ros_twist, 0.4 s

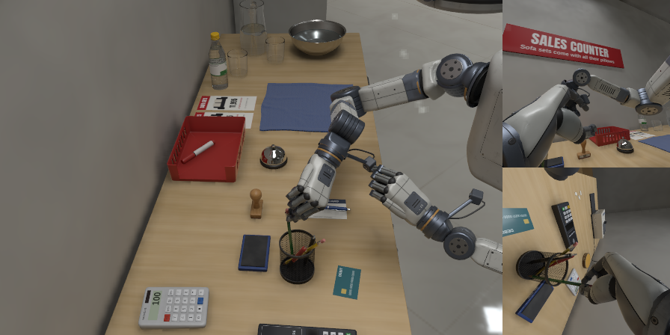R 533 -240 168, 53 -44 -73, 64 77 0, 0, tips 15 39 124, 16 55 125, 6 45 63, -10 43 56, -22 42 51. L 327 -180 195, -14 -95 -26, -43 30 -85, 17, tips 15 -24 124, 15 -70 125, 7 -43 74, -10 -40 66, -22 -39 60. Camera 1027 299 888, -46 -63 -63, -78 63 -5

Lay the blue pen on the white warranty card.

right_twist: {linear: {x: -0.022, y: -0.019, z: -0.003}, angular: {x: 0.09, y: -0.24, z: -0.02}}
right_gripper: {position: 0.000}
right_thumb: {thumb_x: 0.000, thumb_y: 0.000, thumb_z: 0.000}
right_index: {index_x: 0.000, index_y: 0.000, index_z: 0.000}
right_middle: {middle_x: 0.000, middle_y: 0.000, middle_z: 0.000}
right_ring: {ring_x: 0.000, ring_y: 0.000, ring_z: 0.000}
right_little: {little_x: 0.000, little_y: 0.000, little_z: 0.000}
left_twist: {linear: {x: 0.000, y: 0.000, z: 0.000}, angular: {x: 0.00, y: 0.00, z: 0.00}}
left_gripper: {position: 0.017}
left_thumb: {thumb_x: 0.000, thumb_y: 0.000, thumb_z: 0.000}
left_index: {index_x: 0.000, index_y: 0.000, index_z: 0.000}
left_middle: {middle_x: 0.000, middle_y: 0.000, middle_z: 0.000}
left_ring: {ring_x: 0.000, ring_y: 0.000, ring_z: 0.000}
left_little: {little_x: 0.000, little_y: 0.000, little_z: 0.000}
